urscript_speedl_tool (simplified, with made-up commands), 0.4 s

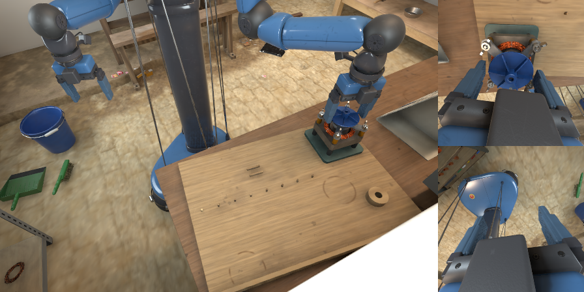R -415 477 586, 0 100 0, -100 0 -3, 94. L 314 500 484, 0 100 0, -99 0 -13, 87. Base. Camera 635, -5 79 62, 100 6 0

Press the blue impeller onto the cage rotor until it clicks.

right: speedl(in_tool([0.000, 0.000, 0.000, 0.00, 0.00, 0.00]), a=5)
right: rq_move(0)
left: speedl(in_tool([0.000, 0.000, -0.023, 0.00, 0.00, 0.00]), a=5)
left: rq_move(15)
set_base([0.000, 0.000, 0.000])
